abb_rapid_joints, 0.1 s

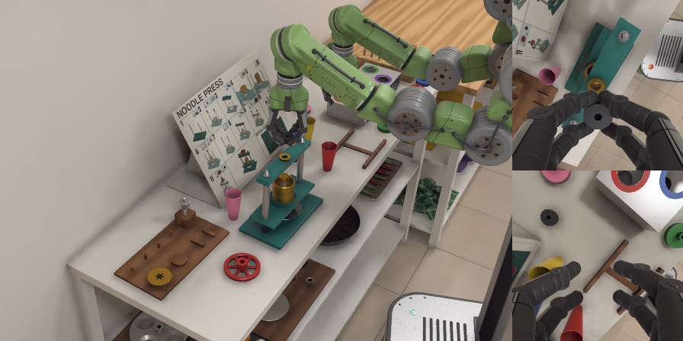R joints 15 -14 65 60 57 -145 -156, 479 -311 150, -1 0 -100, -95 -32 1, 34, tips 18 -25 147, 18 25 147, -18 25 147, -18 -25 147. L joints -10 14 68 37 105 165 120, 573 105 275, 0 0 -100, -100 -9 0, 0, tips 19 7 146, 18 -8 147, -18 -11 146, -18 11 146. Torso joints 780. Base. Camera 392 1429 1216, 15 -77 -62, -98 -20 1
T_ROB_R: MoveAbsJ [15.2,-13.6,65.2,59.7,57.4,-145.2,-156.0], vmax, fine, tool0;
T_ROB_R: g_MoveTo 34.4;
T_ROB_R: Set_thumb [18.4,-25.1,146.9];
T_ROB_R: Set_index [18.4,25.3,146.7];
T_ROB_R: Set_middle [-18.4,25.0,146.5];
T_ROB_R: Set_ring [-18.4,-25.1,146.8];
T_ROB_L: MoveAbsJ [-10.2,13.9,67.6,37.1,104.6,165.1,120.2], vmax, fine, tool0;
T_ROB_L: g_MoveTo 0.0;
T_ROB_L: Set_thumb [19.3,7.5,146.2];
T_ROB_L: Set_index [18.4,-7.8,146.6];
T_ROB_L: Set_middle [-18.4,-10.6,146.3];
T_ROB_L: Set_ring [-18.4,11.0,146.5];
Set_torso [779.9];
Set_base [0.0,0.0,0.0];

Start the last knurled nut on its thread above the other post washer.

T_ROB_R: MoveAbsJ [15.5,-13.5,65.1,59.8,57.4,-145.1,-156.3], vmax, fine, tool0;
T_ROB_R: g_MoveTo 34.5;
T_ROB_R: Set_thumb [18.4,-24.8,146.7];
T_ROB_R: Set_index [18.4,25.4,146.0];
T_ROB_R: Set_middle [-18.4,24.8,146.5];
T_ROB_R: Set_ring [-18.4,-25.3,146.1];
T_ROB_L: MoveAbsJ [-10.5,14.0,67.6,36.9,104.4,165.2,120.3], vmax, fine, tool0;
T_ROB_L: Set_thumb [18.2,-1.9,141.8];
T_ROB_L: Set_index [18.4,9.1,138.6];
T_ROB_L: Set_middle [-18.4,5.0,139.4];
T_ROB_L: Set_ring [-18.4,-5.4,139.4];
Set_base [0.0,1.1,-0.1];
